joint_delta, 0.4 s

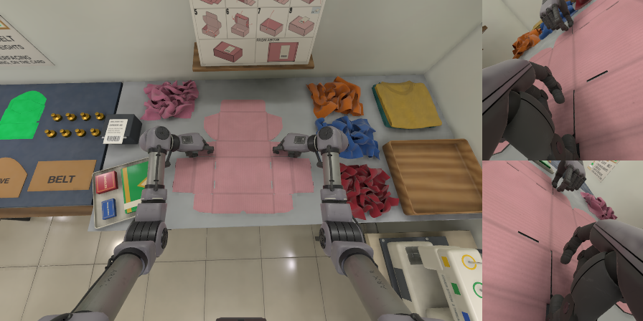R joints 24 8 73 56 -85 -76, 548 -180 805, 7 22 -97, 25 94 23, 25, tips 15 18 109, 23 74 110, 5 43 74, -11 40 66, -27 37 59. L joints 24 5 74 54 -85 -76, 549 163 805, 7 -22 -97, -25 94 -23, 26, tips 16 -18 108, 23 -74 109, 5 -44 74, -11 -40 66, -27 -37 60. Torso joints 483. Base. Head 0 69. Camera 217 0 1571, 36 0 -93, 0 -100 0

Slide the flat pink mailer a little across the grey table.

R466507540513497512503t502498501i500500500m500500500r500500500l500500501 L465502542507496514500t502501501i500500500m500500500r500500499l500500500 E499500
